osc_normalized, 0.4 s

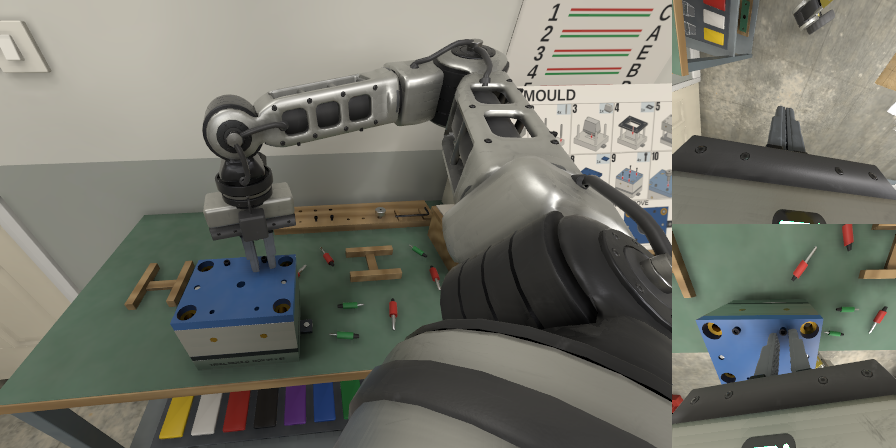R 370 -257 139, 0 0 -100, -59 -80 0, 15. L 336 260 222, 1 0 -100, -71 70 -1, 0. Base. Head -54 36. Camera 91 -71 445, 47 -65 -59, -81 -59 0

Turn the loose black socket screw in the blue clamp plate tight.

[0.136, -0.091, -0.003, -0.008, -0.004, 0.216, 0.74, 0.000, 0.000, 0.000, 0.000, 0.000, 0.000, 0.91, 0.000, 0.001, 0.001, 0.000, 0.000]
